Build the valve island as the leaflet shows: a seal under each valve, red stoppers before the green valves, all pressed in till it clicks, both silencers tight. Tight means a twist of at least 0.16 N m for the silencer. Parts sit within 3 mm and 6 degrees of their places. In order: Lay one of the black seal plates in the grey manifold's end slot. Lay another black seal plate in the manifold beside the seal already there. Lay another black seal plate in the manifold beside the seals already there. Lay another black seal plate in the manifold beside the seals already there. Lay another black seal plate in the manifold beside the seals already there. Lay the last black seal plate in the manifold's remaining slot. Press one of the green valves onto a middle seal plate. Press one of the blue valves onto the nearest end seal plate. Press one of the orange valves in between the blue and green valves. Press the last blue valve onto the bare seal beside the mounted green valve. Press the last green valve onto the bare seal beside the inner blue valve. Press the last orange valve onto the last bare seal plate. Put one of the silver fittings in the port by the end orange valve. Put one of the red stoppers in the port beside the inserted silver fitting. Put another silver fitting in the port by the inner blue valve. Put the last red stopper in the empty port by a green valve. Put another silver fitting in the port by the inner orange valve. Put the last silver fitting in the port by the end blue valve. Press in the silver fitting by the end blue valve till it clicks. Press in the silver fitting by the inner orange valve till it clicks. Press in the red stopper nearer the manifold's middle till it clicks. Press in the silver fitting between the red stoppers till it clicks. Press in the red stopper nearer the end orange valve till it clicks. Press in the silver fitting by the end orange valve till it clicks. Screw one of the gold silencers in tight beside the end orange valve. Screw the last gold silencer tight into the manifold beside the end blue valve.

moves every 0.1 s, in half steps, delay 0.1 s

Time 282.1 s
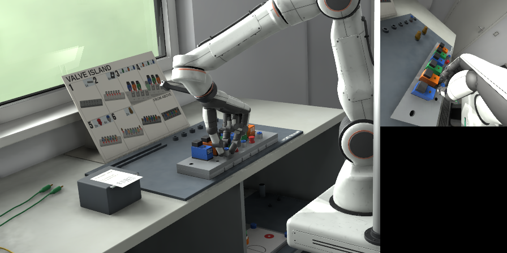C516 R515642681504600498568499573008t522550676i533577678m509581678r486561580l469559572e584534632

R502504500
R502506500t499506498i500498500m500495498
R502504500t500502499i500499500m500498499
Rt500499500i500501500m500501500
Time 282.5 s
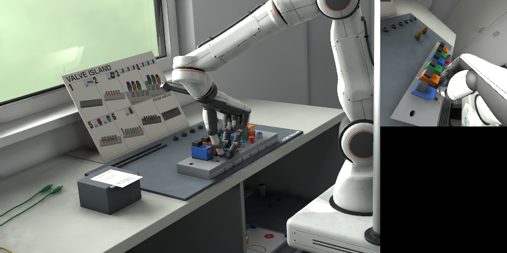C516 R515642681504600498568499573008t522550676i534577678m509581678r486561580l469559572e584534632

Rt500499500
Rt500499500i500502500m500502500
Rt500498500i500503500m500503500
Rt500496500i500507500m500506500r500499502l500499502
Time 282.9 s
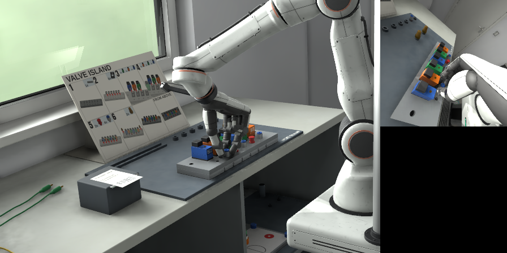C516 R515643681504600498568499573011t522548677i534578678m509582678r486561580l469559572e584534632

R500500502i500508500m500506500r500500505
Rt500499500m500506500r500498505l501497507
Rt500501500r500497509l501499504
R502498502l501498507
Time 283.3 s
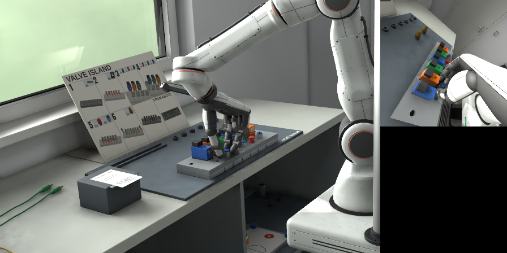C516 R515643681504600498569498573021t521544677i534587678m509586677r486560584l469557576e584534632

R500488500m501503501r500499507l501499506
R498474500t500497500i500503500m501506501r500500503l501498504
R499460504500498500500m500503501r500500502l500500502
R501452514500496500500m499500500l500500501
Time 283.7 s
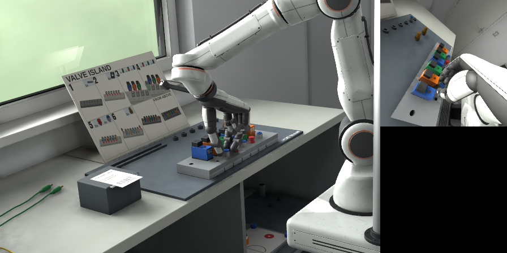C516 R514640681504600498569499573023t521545677i534588678m509591678r486557593l470555584e585534632

R499450539500490500500i500501500m500498500
R496452566500484500500
R494466592500478500500
R492480613500474502500
